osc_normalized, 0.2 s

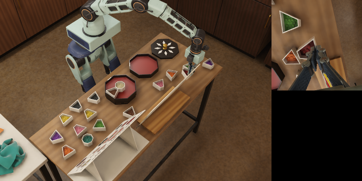R 636 204 104, 0 0 -100, 100 -5 0, 2. Base. Camera 1196 -950 1479, -41 47 -78, 75 66 1

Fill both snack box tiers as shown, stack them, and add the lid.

[-0.053, -0.098, 0.164, 0.000, 0.000, 0.000, 1.00, 0.000, 0.000, 0.000]
